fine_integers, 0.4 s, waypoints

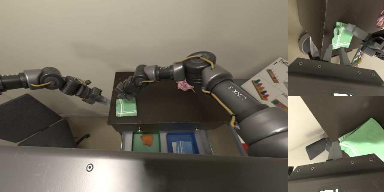R 509 179 441, 21 52 -83, -31 -77 -56, 0. L 442 242 469, 3 -62 -79, 5 -79 62, 23. Base. Camera 120 3 1051, 54 2 -84, 4 -100 0
50896,17949,44066,-25058,4826,-1431,0,44194,24210,46868,24765,717,204,2280,0,0,0

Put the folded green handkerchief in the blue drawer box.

50558,17164,45525,-25069,4830,-1432,1500,45477,26602,49027,24446,-831,-204,2581,15,-1,1
